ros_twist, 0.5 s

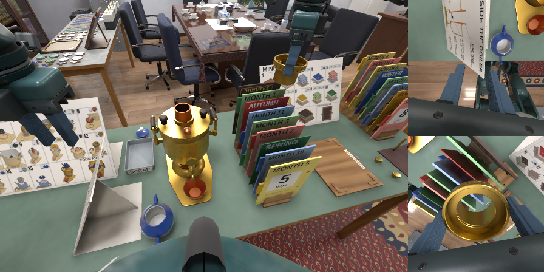R 596 -228 401, 0 0 -100, 92 -38 0, 83. L 342 257 377, 1 0 -100, 0 -100 0, 32. Base. Head 0 45. Camera 111 -1 610, 71 0 -70, 0 -100 0

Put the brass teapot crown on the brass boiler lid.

right_twist: {linear: {x: 0.000, y: 0.000, z: 0.000}, angular: {x: 0.00, y: 0.00, z: 0.00}}
right_gripper: {position: 0.073}
left_twist: {linear: {x: 0.000, y: 0.000, z: 0.000}, angular: {x: 0.00, y: 0.00, z: 0.00}}
left_gripper: {position: 0.032}
cmd_vel: {linear: {x: -0.067, y: 0.148}, angular: {z: 0.230}}
head: {pan: 0.00, tilt: 0.00}
